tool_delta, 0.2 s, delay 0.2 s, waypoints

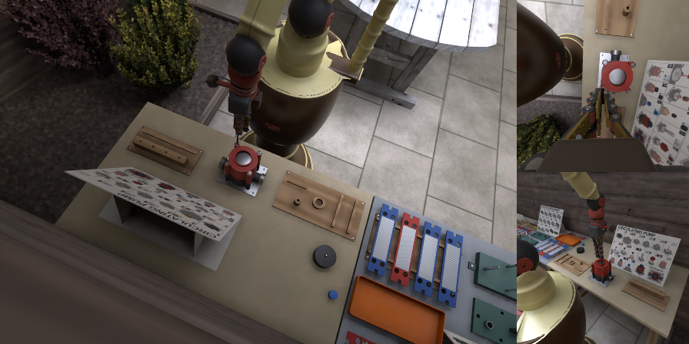R 9 731 478, -2 100 0, -27 -1 -96, 4. Base. Camera 1756, 8 91 42, 100 -8 0

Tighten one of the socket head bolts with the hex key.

R497504503502500613496 B500500500
